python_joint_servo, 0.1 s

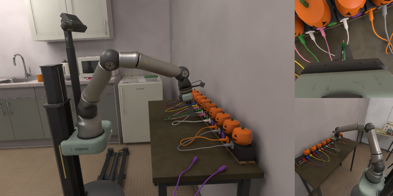R joints 45 38 53 88 -39 58 29, 638 -113 74, 24 -6 -97, -22 -98 0, 10. Torso joints 363. Base. Camera 402 -1018 418, 0 97 -26, 100 -1 -5
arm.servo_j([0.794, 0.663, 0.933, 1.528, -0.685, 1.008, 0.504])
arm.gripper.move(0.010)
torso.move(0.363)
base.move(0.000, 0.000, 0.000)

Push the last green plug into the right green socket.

arm.servo_j([0.754, 0.750, 0.951, 1.440, -0.711, 1.029, 0.338])
arm.gripper.move(0.000)
base.move(0.000, 0.000, -0.001)
